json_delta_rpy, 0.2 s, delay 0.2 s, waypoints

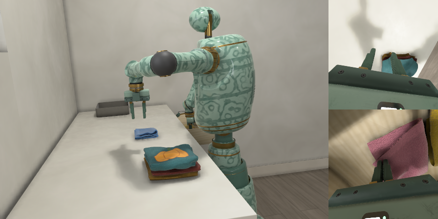R 248 -405 674, -2 -1 -100, 18 -98 1, 4. L 368 316 980, 0 0 -100, -97 -23 0, 41. Base. Camera -66 1510 1282, 25 -94 -22, -97 -24 -6

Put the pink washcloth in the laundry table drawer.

{"right": {"position": {"x": 1.9, "y": 0.5, "z": 0.0}, "rotation": {"roll": 0.3, "pitch": 0.0, "yaw": -0.2}, "grip": 0.06}, "left": {"position": {"x": 0.2, "y": 0.2, "z": -0.4}}, "base": {"forward": 0.0, "left": 0.1, "turn_left": 0.0}}
